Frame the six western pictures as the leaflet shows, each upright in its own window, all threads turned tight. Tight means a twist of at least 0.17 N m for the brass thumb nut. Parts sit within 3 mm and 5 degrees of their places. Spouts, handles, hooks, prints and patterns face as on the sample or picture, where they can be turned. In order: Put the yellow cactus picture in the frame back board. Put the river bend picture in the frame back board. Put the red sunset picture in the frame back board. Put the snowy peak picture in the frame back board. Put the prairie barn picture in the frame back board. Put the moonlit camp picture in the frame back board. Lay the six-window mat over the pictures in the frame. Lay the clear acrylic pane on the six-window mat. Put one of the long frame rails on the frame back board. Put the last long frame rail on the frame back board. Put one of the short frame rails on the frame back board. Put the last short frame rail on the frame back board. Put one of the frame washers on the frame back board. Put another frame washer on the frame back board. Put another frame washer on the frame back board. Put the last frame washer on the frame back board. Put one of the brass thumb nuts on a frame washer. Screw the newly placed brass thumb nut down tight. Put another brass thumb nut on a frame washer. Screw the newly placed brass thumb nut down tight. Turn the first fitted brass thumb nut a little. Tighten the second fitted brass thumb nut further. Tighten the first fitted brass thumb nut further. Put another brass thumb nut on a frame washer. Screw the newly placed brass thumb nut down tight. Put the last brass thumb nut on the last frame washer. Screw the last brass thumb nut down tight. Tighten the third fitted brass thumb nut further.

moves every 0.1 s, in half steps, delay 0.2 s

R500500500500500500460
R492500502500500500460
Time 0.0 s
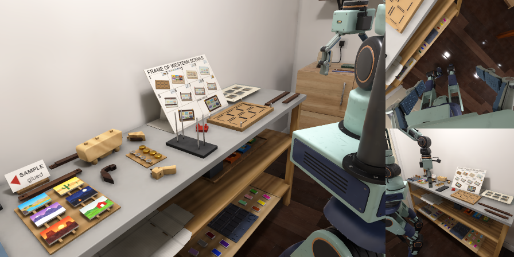C524 R621550457500600499596500528138e601437383

R480502504500500500460
R461504508500500500460
R439506512
R414510517
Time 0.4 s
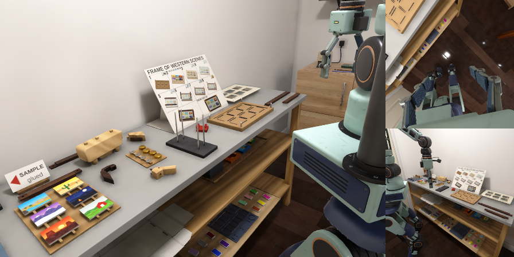C524 R618551458500600499596500527105e601437383

R394516518
R382524521
R378530523500498502500
R376538524
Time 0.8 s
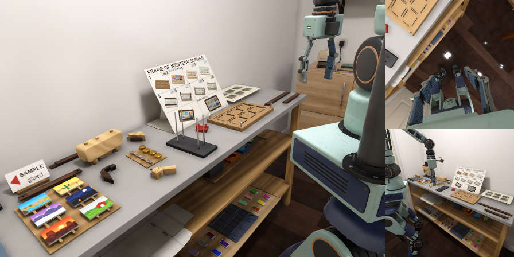C524 R598553461501600499596499528085e600437386

R380542523
R380548523
R388550521
R402548519
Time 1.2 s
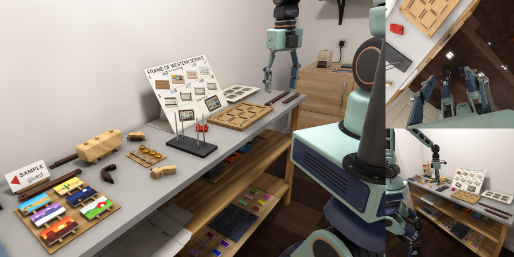C524 R568563467501600499596499528085e594440403

R421542515503500504500
R445532511
R465520507
R482510503
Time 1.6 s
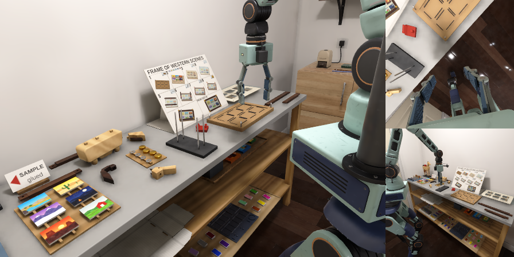C524 R552572470501600499596500528085e588444413

hold
hold
hold
R500500500
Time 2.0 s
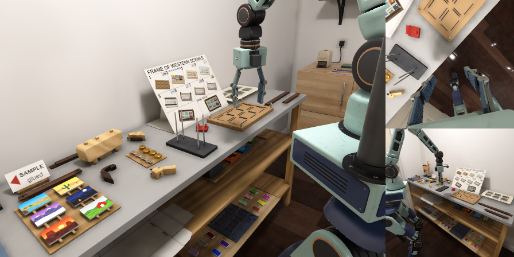C524 R548574471500600500596500528085e585446416

B500500501
B503502508
B508506521
B513511535
B517515548
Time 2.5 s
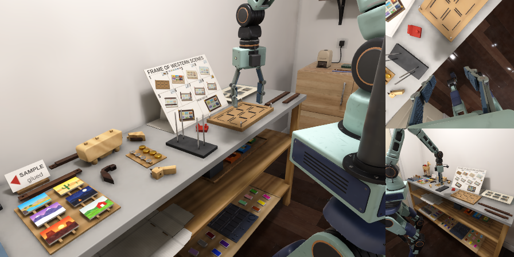C524 R546574470500600500595500530085e585446416

B521518558
B523520566
B525522571
B526523574
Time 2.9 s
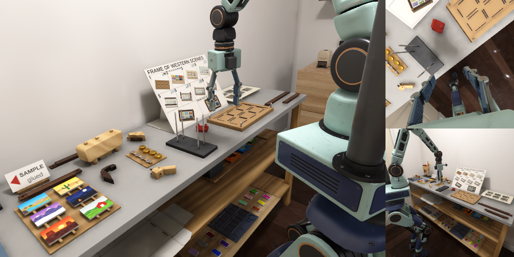C524 R523574466500600500590500544085e571446418

B525522572
B524522570
B522520563
B520517555
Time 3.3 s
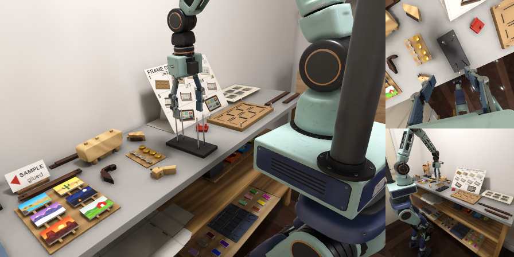C524 R491574454500600500578500563085e549446418

B516513544
B511509531
B505504517
hold
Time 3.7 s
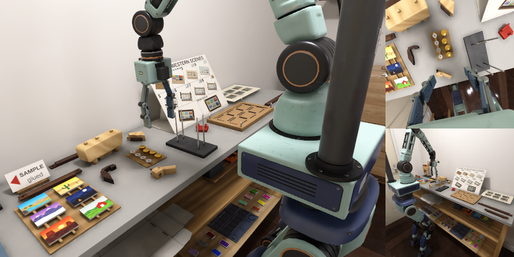C524 R470574441500600500567500574085e532446414

hold
hold
hold
R489500496
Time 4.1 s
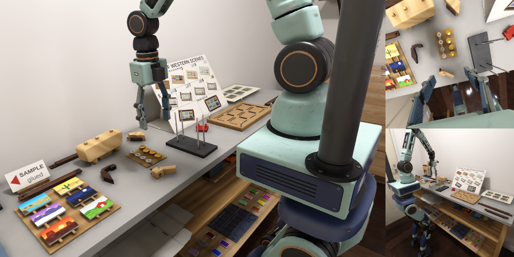C524 R469574439500600500566500575085e530446413

R473502489
R453506480
R434508472
R412512464
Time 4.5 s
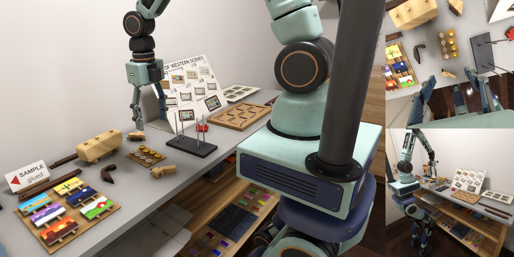C524 R463574437500600500566500575085e526448414

R396520455
R387528452500498500500
R383534451
R385540453
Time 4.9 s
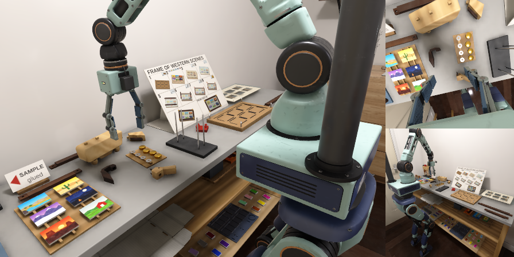C524 R442578428501600500565500576085e511456414

R389544454
R394548457
R401550460501498504500
R414546466
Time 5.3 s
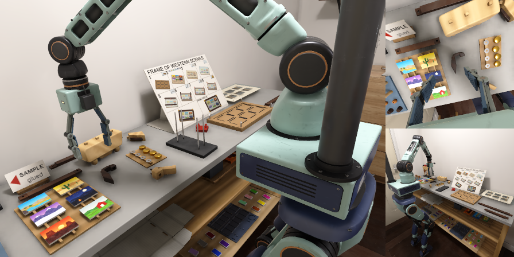C524 R420586419501600500565499576085e496469412

R434538472
R456526482
R472516491
R487508496
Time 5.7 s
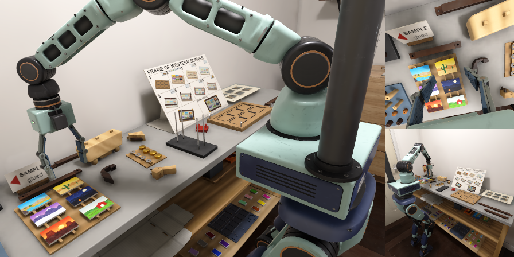C524 R403596412501600500565499576085e483486408

hold
hold
hold
R498510502
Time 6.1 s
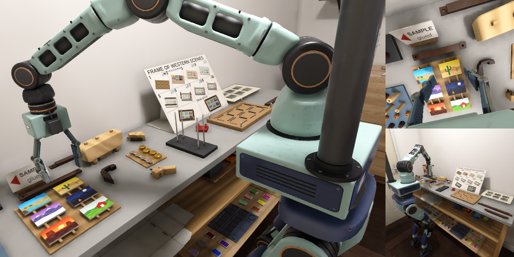C524 R401598412500600500565500576085e480490407

R498524502
R501542504
R501550504
R501544504
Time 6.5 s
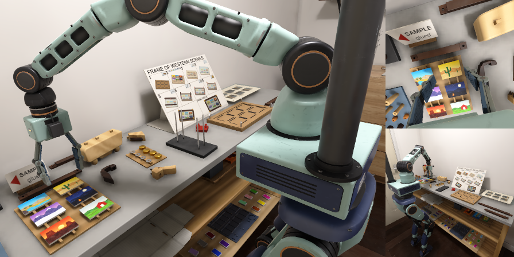C524 R401601412500600500565500576085e480492407

R498530502
R500514500
hold
hold
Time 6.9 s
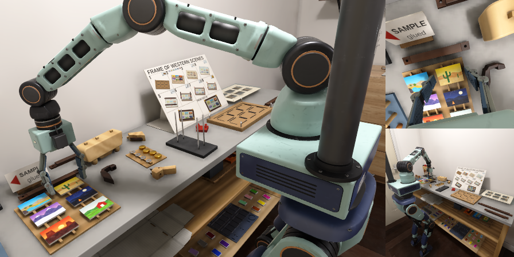C524 R401610413500600500565500576085e478497407

hold
R500500500500500500479
hold
hold
hold
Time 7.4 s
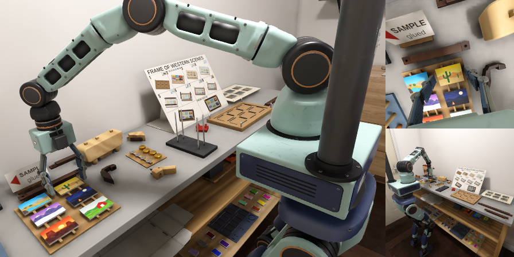C524 R401609412500600500565500576084e478497407

hold
hold
R500500500500500500492
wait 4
R500488500
R503476504
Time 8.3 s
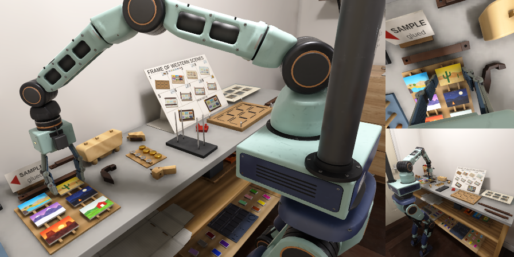C524 R401609412500600500565500576071e478497407

R512462518
R523454536
R538444558
R551440574
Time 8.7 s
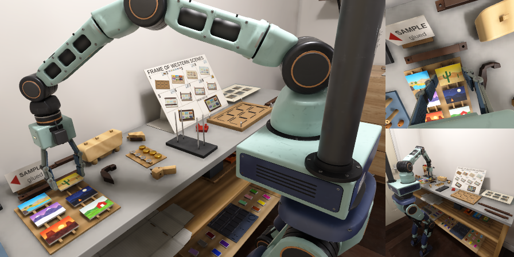C524 R402605414500600500564500576071e480493408

R561440586
R567446593
R571460594
R573474594
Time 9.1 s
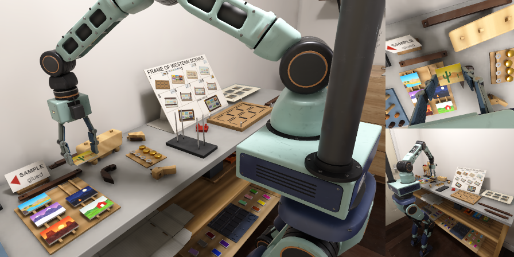C524 R412592429499600500564501576071e489480416

R577480595e549470546
R581482594500502498500e551474545
R583484592e552474539
R585484592e551476535
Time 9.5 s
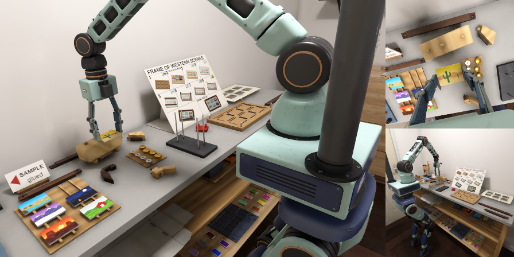C524 R429585450499600500564501576071e501470425

R587482591e551478531
R588482587e550480529
R592478584e552482527
R593476582e553482522
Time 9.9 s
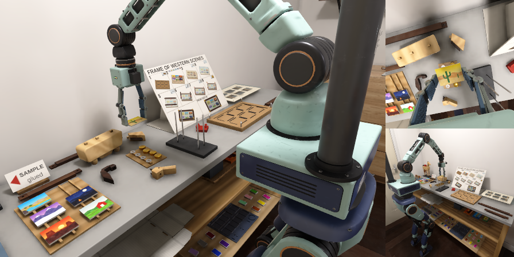C524 R447581470499600499565501576071e513465433

R593474580e551484521
R595476580502500498500e549488521
R597490579
R598506575
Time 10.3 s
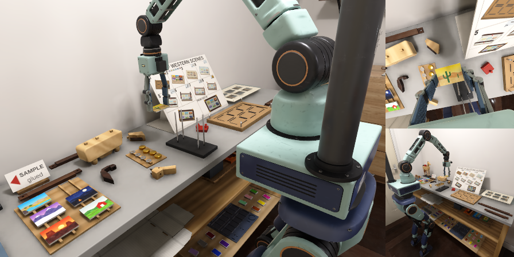C524 R467576488499600499565501576071e525461439

R599520573
R599532569
R598544567502502500500
R594550564
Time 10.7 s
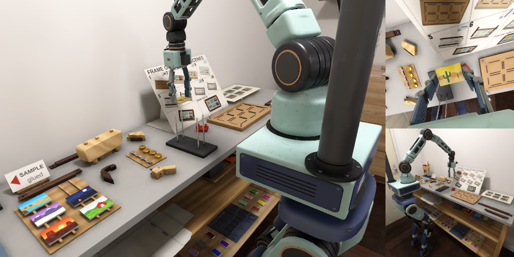C524 R489577504500600499565501576071e534461445

R595554559
R594556557
R592556554
R587552549
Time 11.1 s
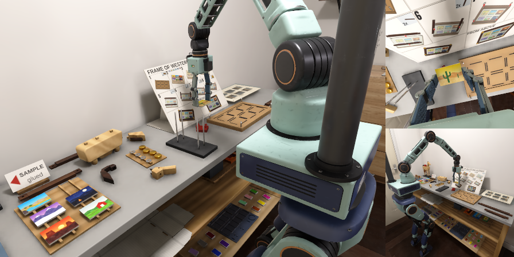C524 R513589520500600500566501575071e544468457

R573544541
R557534532
R539524521
R525514514
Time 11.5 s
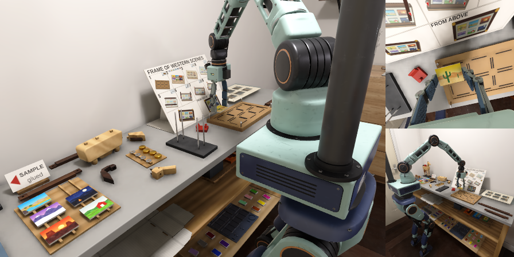C524 R529599529499600500566501575071e550475463

R511506506
R502502502
hold
hold
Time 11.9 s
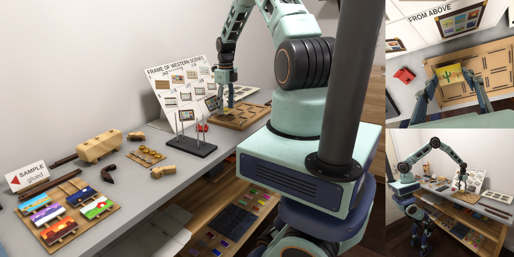C524 R535602532500600500566500575071e553478465

R497506494
R496514491
R496518489
R496516491
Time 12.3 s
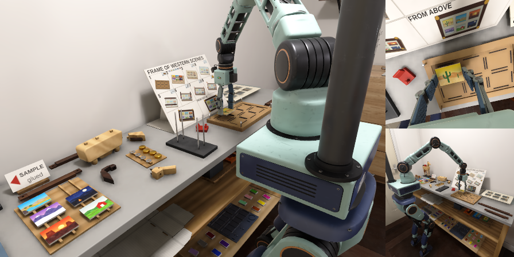C524 R535603531500600500566500575071e553478465

R497510494
R500506498
R500508500
R500512500
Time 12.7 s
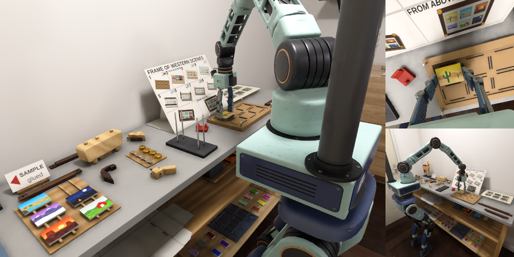C524 R534606530500600500566500575071e552478466

R500510500
R500506500
R500504500
hold
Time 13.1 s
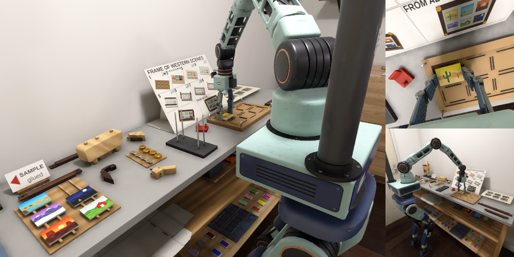C524 R534608530500600500566500575071e552480466

hold
R500502500500500498510
R500502500500500498506
hold
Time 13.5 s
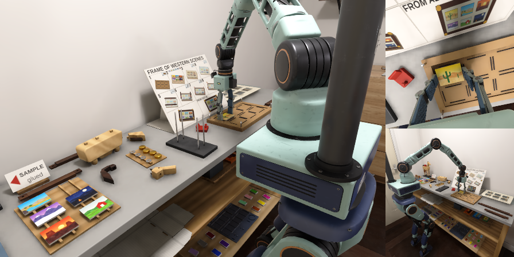C524 R534608530500600500566500575071e552480467

hold
R500494500
R498482500
R486472492500500500508
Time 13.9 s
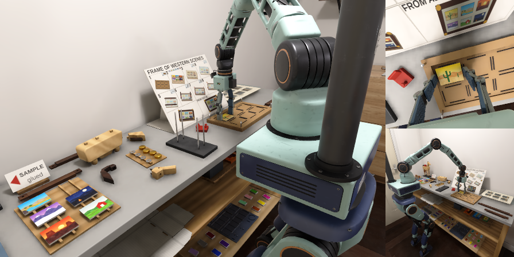C524 R534609530500600499566500575077e552480467

R463468477
R435468459502500502500
R415472447
R403478439
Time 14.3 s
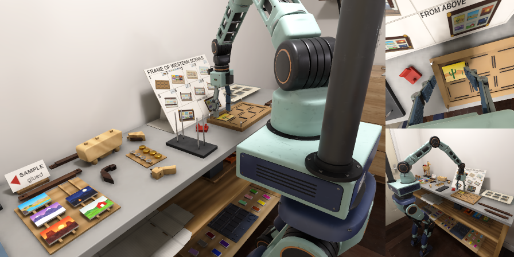C524 R528603526500600500566500575085e550476464

R395484432
R391490429
R389492430500500502500
R392492425e455488468
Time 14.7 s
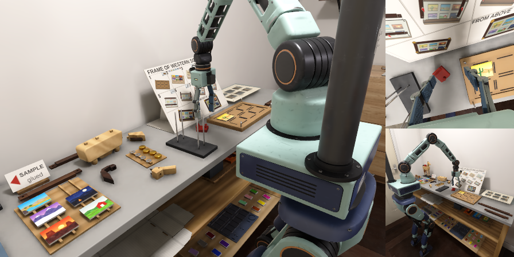C524 R507598513500600501566499575085e540469456

R399492420
R404494413
R409494407500498502500
R411496405
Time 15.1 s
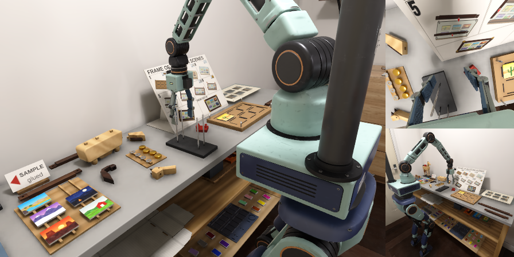C524 R484597496499600501566499575085e528466448

R411496405
R408500404498500502500
R411500405
R411500405500500502500
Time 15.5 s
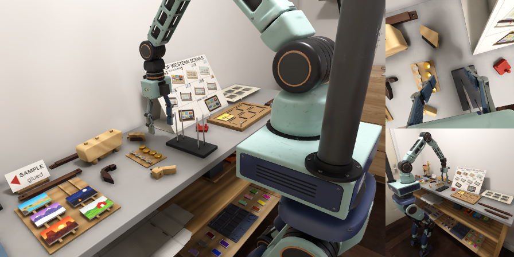C524 R464596475499600502565499576085e517464438

R411502405
R408504404
R411504405
R411506405500498502500
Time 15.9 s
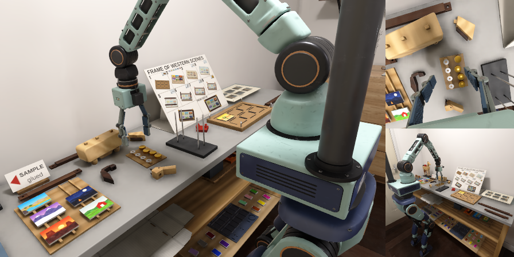C524 R444596454498600503565499576085e506466427

R408508404501498504500
R409508407
R409510406
R411512405
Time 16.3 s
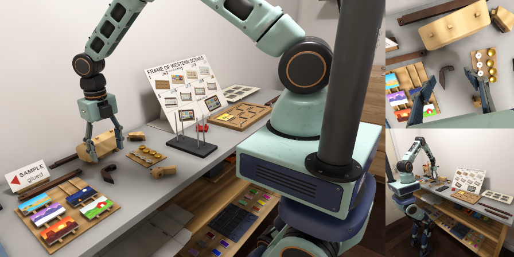C524 R424597433497600503565499576085e495472417

R411512405
R411510407501500504500
R414512411
R423512419
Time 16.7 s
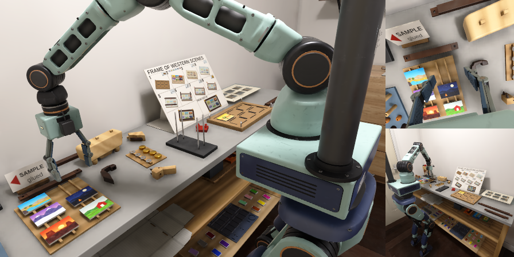C524 R404600413497600504565499576085e483484405

R437510435
R450506453
R466504470501498504500
R482502483
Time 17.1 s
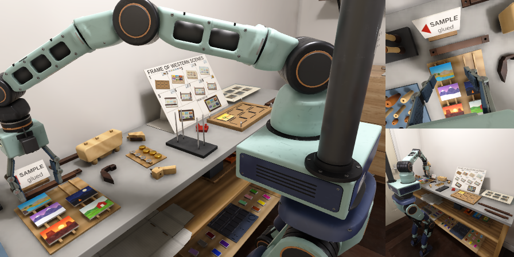C524 R389602397497600504565499576085e475501395

R493500493
hold
hold
hold
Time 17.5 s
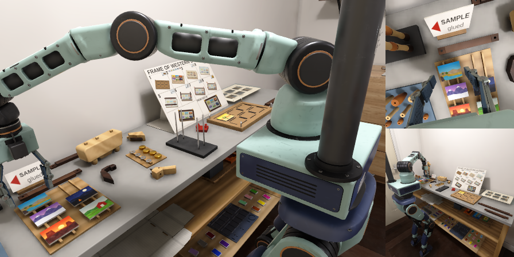C524 R385603393495600505564499577085e473508392

R500506502
R498514502
R496524503
R497528505
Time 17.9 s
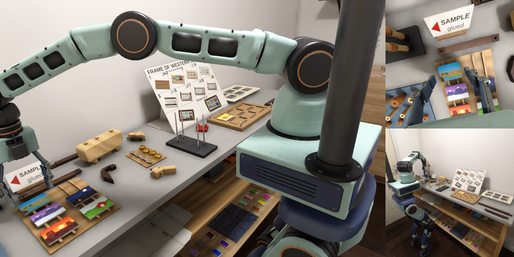C524 R385604394495600504564500577085e473508392

R498524502
R500516502
R500510500
hold
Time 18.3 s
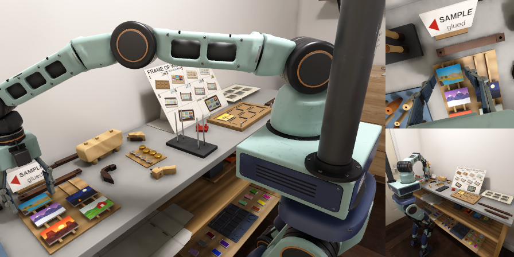C524 R385609394495600504564500577085e472512392

hold
R500498500500500500479
hold
hold
hold
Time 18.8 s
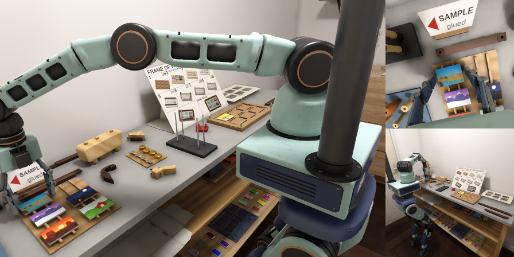C524 R385610394495600504564500577085e472513392

hold
hold
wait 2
R500488500
R503476504
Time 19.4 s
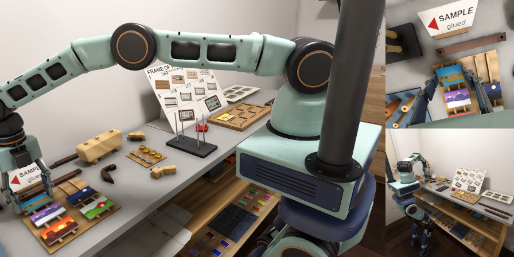C524 R385609394495600504564500577071e472513392

R518474521
R539478543
R558480566
R573482582
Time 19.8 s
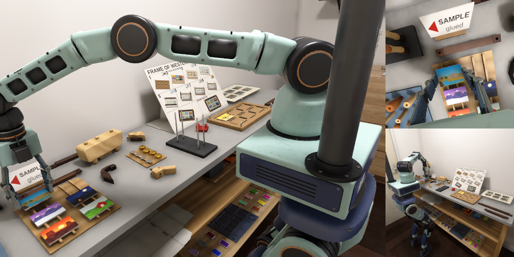C524 R386606396495600505564500577071e473507393

R580486590500502498500
R585486592e544432559
R587488593
R585486594
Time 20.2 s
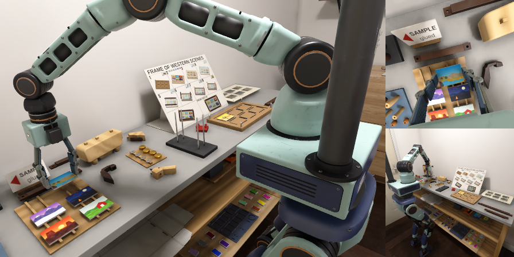C524 R401602413494600504565501576071e481488403

R583488592
R585488594
R585490594
R586490596
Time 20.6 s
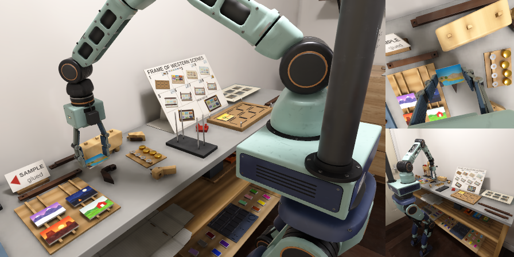C524 R420599433495600504565500576071e492475415

R585492594
R585494592
R587494593
R585494592
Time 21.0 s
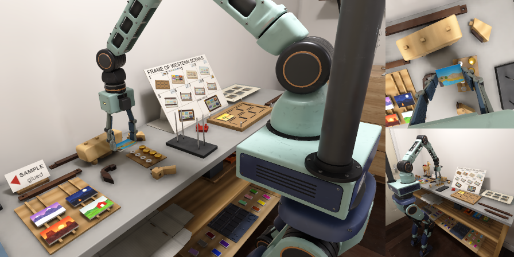C524 R439597453495600504565500576071e503468426

R587496591
R589498593
R587500593500502500500
R585502592
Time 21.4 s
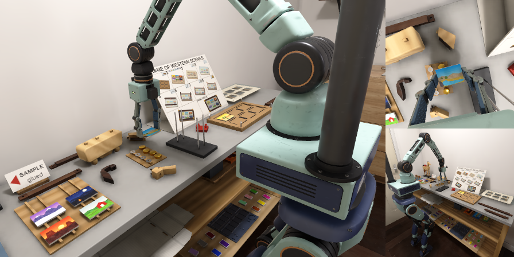C524 R458596473495600504565501576071e514465435

R589502593
R590502589
R595504582
R600504576
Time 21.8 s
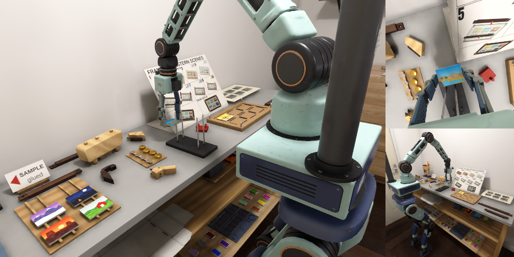C524 R477596494495600503565501576071e525466445

R602504574
R601506572
R601508572502502498500
R604508574e557522534
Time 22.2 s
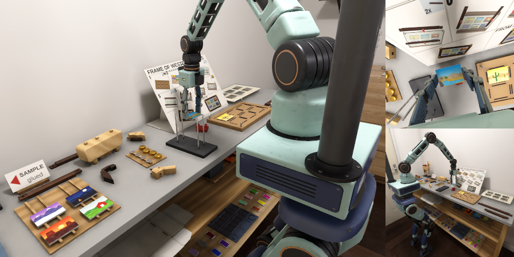C524 R499597511494600503565501576071e538468454

R604508576
R604510576
R595516569
R590520566
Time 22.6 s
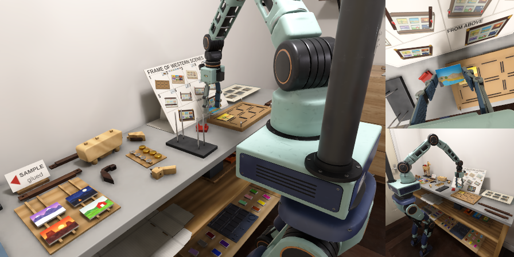C524 R524599529495600503566501575071e553475463

R578522554
R559518542
R540512529
R526508519
